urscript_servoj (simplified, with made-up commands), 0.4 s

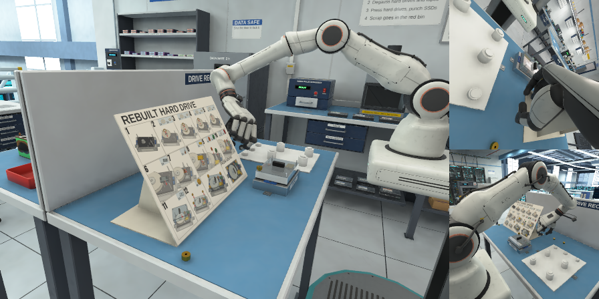R joints -8 55 63 -11 115 153, 631 183 60, 6 29 -95, -96 27 2, 10, tips 24 44 154, 25 89 156, 9 62 105, -14 57 94, -30 56 85. Torso joints 590. Base. Camera 218 1053 369, 45 -84 -31, -88 -48 4
servoj([-0.1321, 0.9513, 1.0969, -0.1873, 2.0142, 2.6783])
rq_move(236)
set_thumb([0.024, 0.044, 0.154])
set_index([0.025, 0.089, 0.156])
set_middle([0.009, 0.062, 0.105])
set_ring([-0.014, 0.057, 0.094])
set_little([-0.030, 0.056, 0.085])
set_torso([0.590])
set_base([0.000, 0.000, 0.0000])

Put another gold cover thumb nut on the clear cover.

servoj([-0.0331, 1.1602, 0.8040, -0.0409, 2.0087, 2.7782])
set_thumb([0.025, 0.044, 0.154])
set_index([0.024, 0.090, 0.156])
set_middle([0.009, 0.062, 0.106])
